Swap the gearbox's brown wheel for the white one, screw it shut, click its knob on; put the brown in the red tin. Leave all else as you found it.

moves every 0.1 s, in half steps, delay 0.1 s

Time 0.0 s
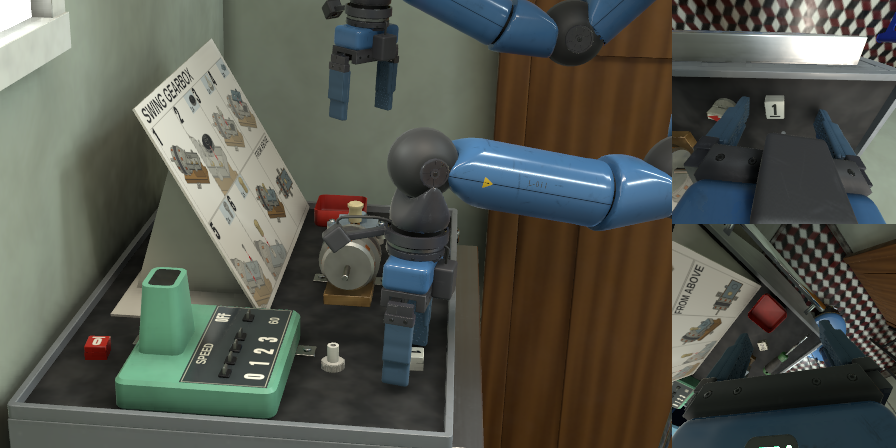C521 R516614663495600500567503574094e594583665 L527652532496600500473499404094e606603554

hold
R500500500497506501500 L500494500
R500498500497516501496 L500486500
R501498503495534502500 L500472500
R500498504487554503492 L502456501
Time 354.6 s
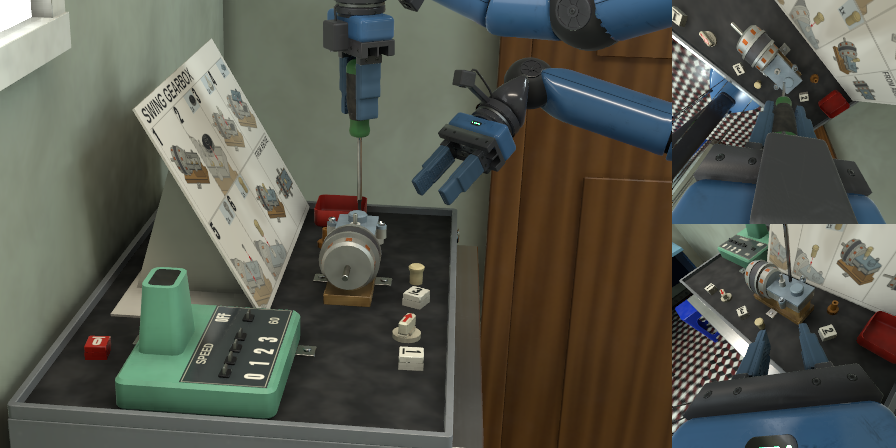C521 R540631619436554445435500576042e650607619 L514600606502600499454502589030e576555559

L480500499503396504500
L480502499503396504500
L482504500502396501500
L487506500502396501500
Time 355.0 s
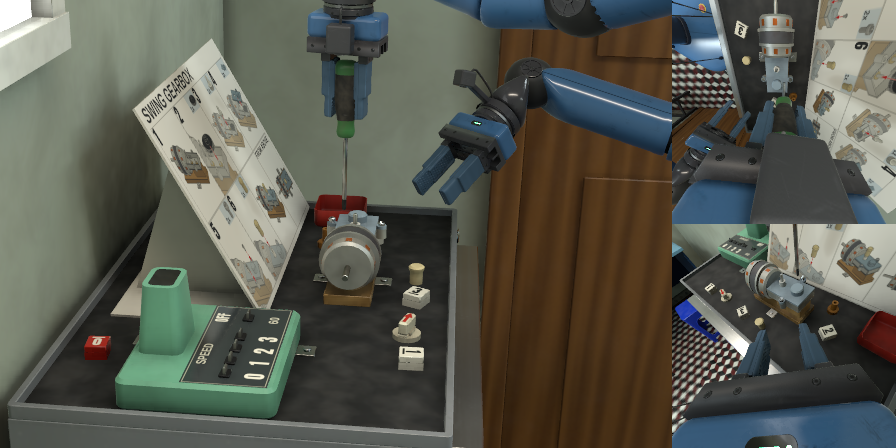C521 R540631619436554445435500576042e650607619 L509600605499600500402499518030e574551558

L489506499504400502500
L494506499502412501500
L497506501502428501500
L500508500502458501500
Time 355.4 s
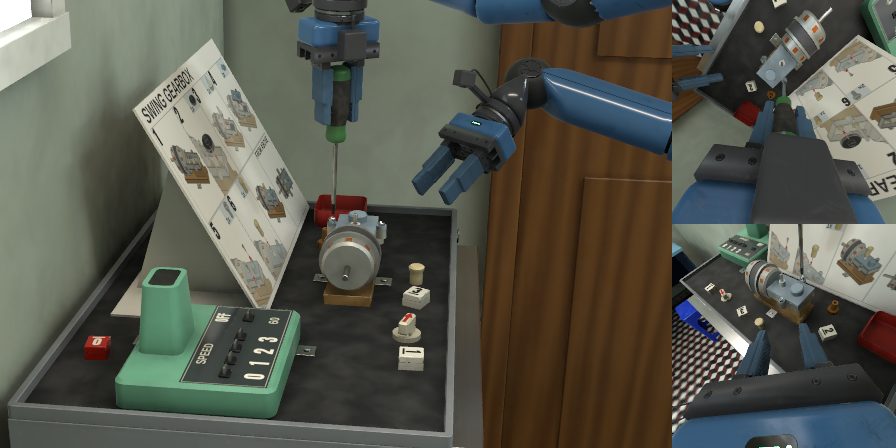C521 R540631619436554445435500576042e650607619 L507602605499600501416500446030e572548558

L503512499500490500500
L503512499500520500500
L504510497497544501500
L504512497497572501500
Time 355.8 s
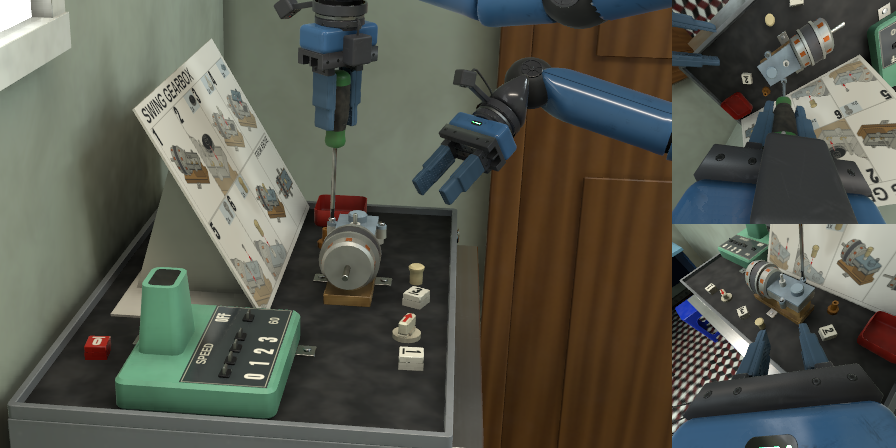C521 R540631618436554445435500576042e650607619 L507603605498600502423500436030e573549558

L501512498496596498500
L501512498496610498500
L501512498498616499500
L501512498497616501500
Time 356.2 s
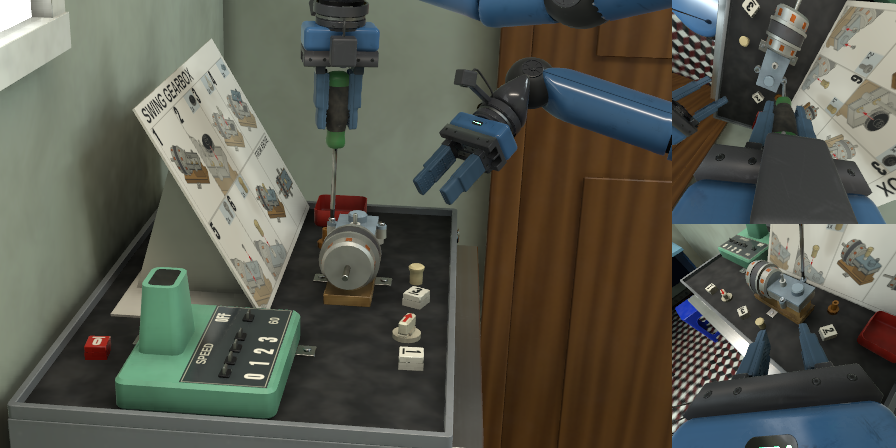C521 R540631618436554445435500576042e650607619 L507604605498600501400498499030e573550558

L503512499496616500500
L503512499496618500500
L503512499496618500500
L503512499496618498500
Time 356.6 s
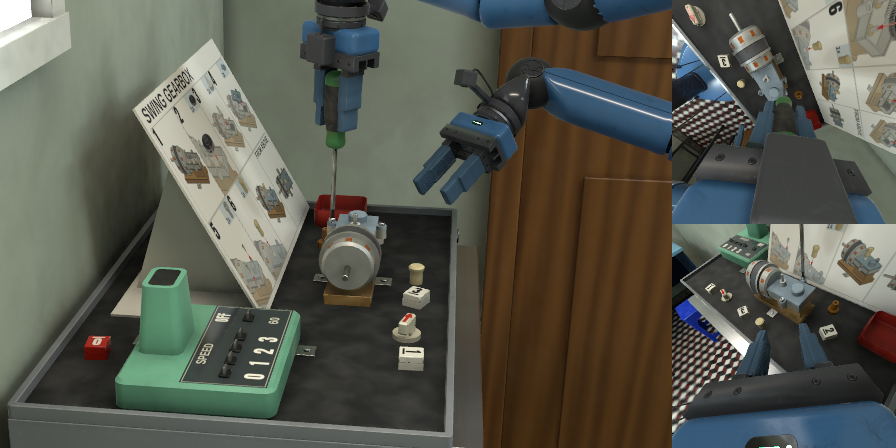C521 R540631618436554445435500576042e650607619 L507604605497600502436497577030e573550558

L503512499496618498500
L503512499496618498500
L503512499496616500500
L503512499496616500500
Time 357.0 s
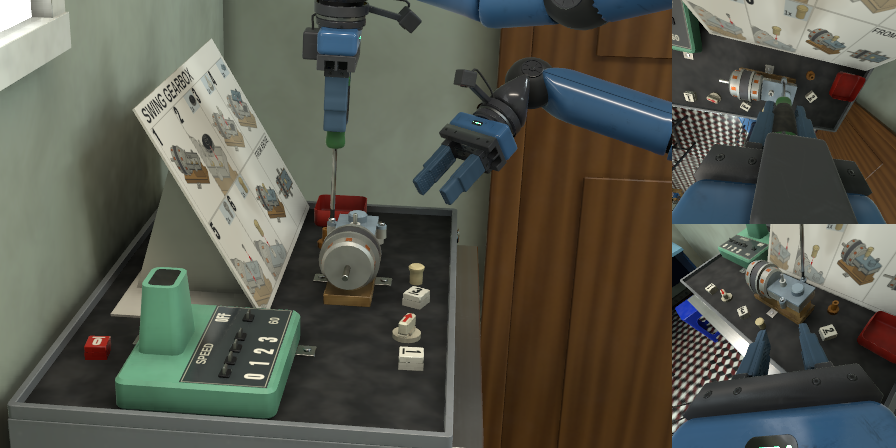C521 R540631618436554445435500576042e650607619 L507604606497600502520499598030e573549558

L504512497496618498500
L504512497496618498500
L504512497496618498500
L504512497496618500500
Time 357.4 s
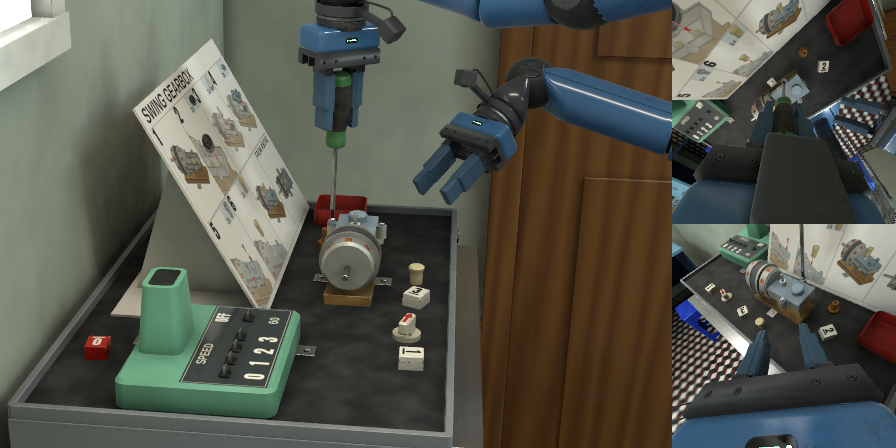C521 R540631618436554445435500576042e650607619 L507604606497600502589501547030e573550558

L504512497497618501500
L504512497496616500500
L504512497496614500500
L501510498496602498500
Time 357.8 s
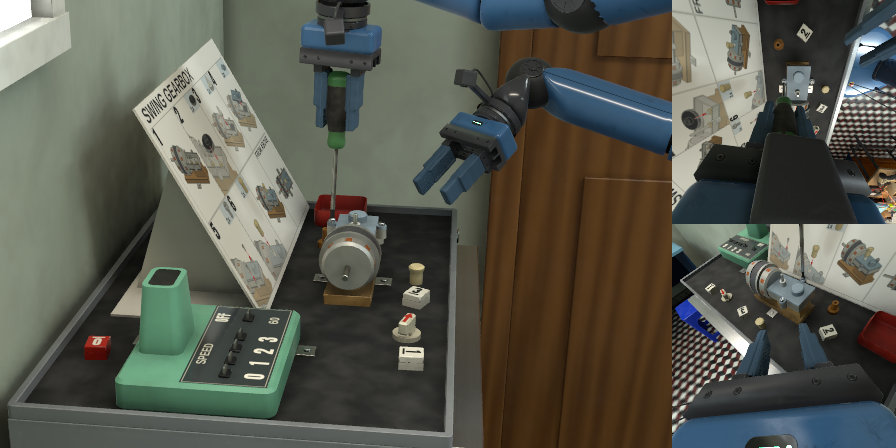C521 R540631618436554445435500576042e650607619 L507604606497600502596503471030e573550558

L501508498496584498500
L501506498498550499500
hold
hold
